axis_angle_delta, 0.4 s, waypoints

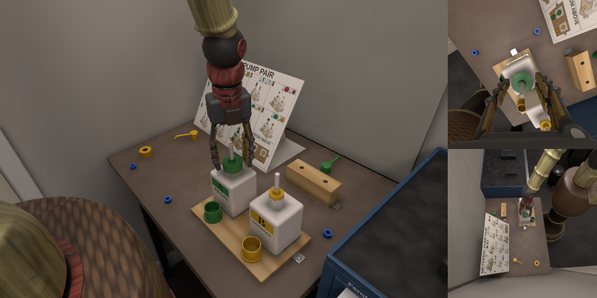R 456 262 165, 0 0 -100, 97 -26 0, 63. Base. Camera 193 -232 610, 36 72 -59, 87 -49 -8

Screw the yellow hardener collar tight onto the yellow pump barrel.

position: -2.1 5.3 2.4; rotation: 0.00 0.00 1.00 16.6; gripper: 6.0
base: 0.0 0.0 0.0
